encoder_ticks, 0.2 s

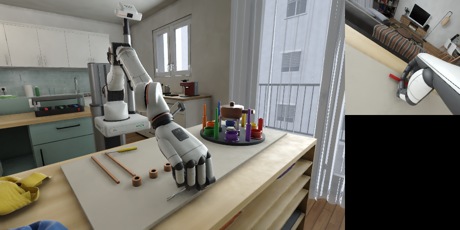R joints 8 51 68 21 32 -41, 860 -32 12, -1 10 -99, 100 10 0, 0, tips 25 52 154, 27 77 156, 9 62 103, -14 57 91, -30 56 82. Torso joints 511. Base. Camera 1200 -330 315, -81 55 -20, 57 82 -3
2138,2634,2826,2282,2411,1576,0,25,52,154,27,77,156,9,62,103,-14,57,91,-30,56,82,511,0,0,2048

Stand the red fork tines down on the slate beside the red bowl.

2138,2634,2826,2282,2411,1576,0,25,56,152,27,73,154,9,62,98,-14,57,88,-29,57,79,511,0,0,2048
